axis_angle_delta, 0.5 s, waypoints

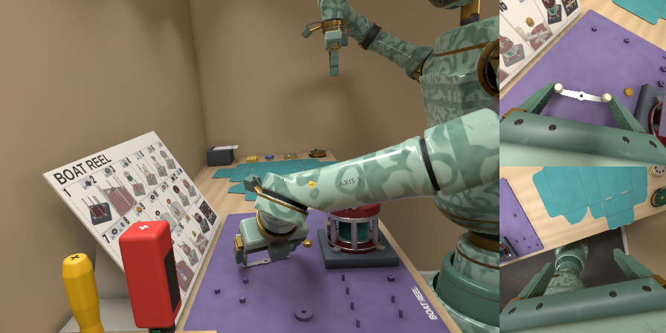R 391 -237 371, 0 0 -100, 0 -100 0, 110. L 560 326 39, 29 -61 -73, -90 -44 1, 100. Base. Camera 446 907 358, 21 -95 -24, -98 -19 -10

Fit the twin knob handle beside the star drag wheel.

right position: 0.0 0.0 0.0
left position: -0.3 0.7 0.8; rotation: -0.20 0.73 0.65 0.1; gripper: 11.0
base: 0.0 0.0 0.0
